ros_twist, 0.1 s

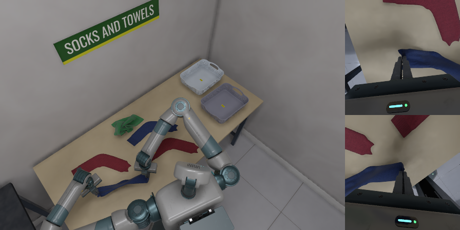R 326 132 104, 0 1 -100, -52 -85 0, 3. L 350 453 103, 0 -1 -100, 40 -92 0, 4. Base. Camera -194 206 1487, 52 -24 -82, -40 -92 1

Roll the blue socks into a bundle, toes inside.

right_twist: {linear: {x: 0.196, y: -0.144, z: 0.087}, angular: {x: -0.01, y: -0.03, z: 0.03}}
right_gripper: {position: 0.001}
left_twist: {linear: {x: 0.192, y: -0.157, z: 0.082}, angular: {x: 0.02, y: -0.04, z: 0.05}}
left_gripper: {position: 0.000}
cmd_vel: {linear: {x: 0.000, y: 0.000}, angular: {z: 0.00}}
